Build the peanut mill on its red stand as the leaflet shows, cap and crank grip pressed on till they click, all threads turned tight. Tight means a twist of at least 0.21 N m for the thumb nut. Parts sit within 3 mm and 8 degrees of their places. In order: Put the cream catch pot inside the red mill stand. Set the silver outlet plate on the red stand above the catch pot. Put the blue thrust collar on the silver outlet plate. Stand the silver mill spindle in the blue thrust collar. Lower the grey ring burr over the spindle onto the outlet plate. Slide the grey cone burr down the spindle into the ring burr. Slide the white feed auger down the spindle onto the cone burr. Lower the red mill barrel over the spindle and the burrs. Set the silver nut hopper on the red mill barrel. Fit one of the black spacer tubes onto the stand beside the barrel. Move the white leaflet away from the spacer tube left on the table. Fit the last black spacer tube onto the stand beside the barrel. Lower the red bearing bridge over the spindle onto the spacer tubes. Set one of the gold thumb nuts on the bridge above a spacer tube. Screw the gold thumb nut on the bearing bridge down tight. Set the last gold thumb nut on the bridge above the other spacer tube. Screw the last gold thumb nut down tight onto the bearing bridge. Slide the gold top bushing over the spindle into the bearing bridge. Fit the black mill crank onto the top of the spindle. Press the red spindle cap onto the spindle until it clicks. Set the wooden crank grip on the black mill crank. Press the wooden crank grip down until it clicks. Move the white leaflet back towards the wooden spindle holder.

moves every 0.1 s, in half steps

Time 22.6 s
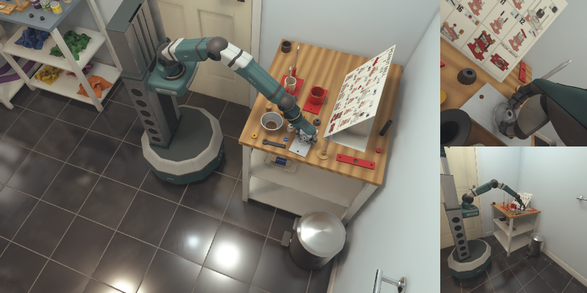C559 R580833458500600500584500446038t515519625i524572625m507572625e486745514

Rm500495500
Ri500496500m500496500
Rt500507499i500498500m500499500
Rt500506500i500498500m500498500
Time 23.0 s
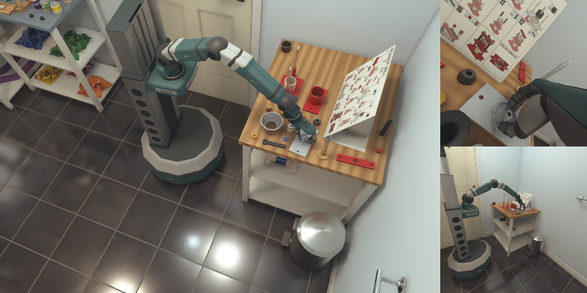C559 R580833458500600500584500445030t515523624i524568625m507568625e486745514

Rt500505500
Rt500502500i500498500m500498500
Rt501508498i499495499m500495499
R500502500t500503500i500499500m500499500
